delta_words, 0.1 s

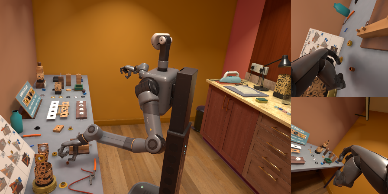R -151 502 1880, -48 82 31, -68 -57 45, 16, tips 17 24 108, 26 69 109, 6 44 75, -13 40 67. L -374 767 995, -24 86 -44, 97 20 -14, 16, tips 17 -24 108, 26 -69 109, 6 -44 75, -13 -40 66. Base. Camera 809, 3 34 94, 100 -9 0

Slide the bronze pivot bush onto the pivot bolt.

R right 0 close 1t500500501i501500500m500500500r500500500 L down 9 away 8t500500500i500500500m500500500r500500500 B500500500
